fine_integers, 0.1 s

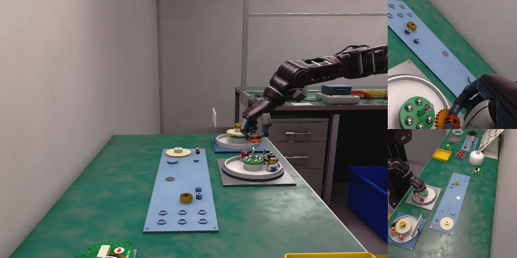R 422 -277 86, 1 -1 -100, 96 27 1, 4, tips 14 26 90, 16 49 92, 5 38 53, -8 36 47, -19 35 43. Base. Camera 445 591 332, 16 -96 -24, -99 -16 -1
42211,-27682,8631,18913,24851,-28,443,1407,2613,9029,1563,4868,9201,525,3762,5309,-820,3601,4721,-1854,3485,4312,0,0,0

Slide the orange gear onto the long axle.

39562,-28523,7616,18910,24897,-101,0,1523,3201,8810,1654,4271,8891,521,3774,5340,-825,3615,4707,-1815,3522,4360,2,6,0
